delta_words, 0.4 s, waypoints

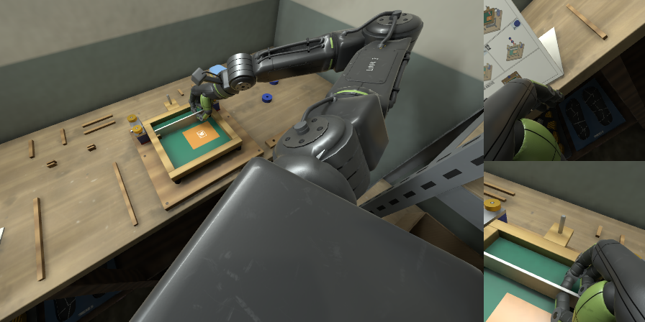R -146 407 430, -36 90 -24, -62 -4 78, 0, tips 18 37 107, 19 52 107, 7 45 63, -10 43 56, -22 42 51. L -454 411 -202, 1 100 0, 54 0 -84, 96, tips 15 12 123, 21 -106 124, 4 -106 125, -13 -107 122, -28 -104 102. Base. Head -57 57. Camera 1260, 0 84 54, 100 0 0

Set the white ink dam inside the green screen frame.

R right 0 open 3t500496500i499504500m500500500r500500500l500500501 L right 0 tipaway 0 B500500500 E500499
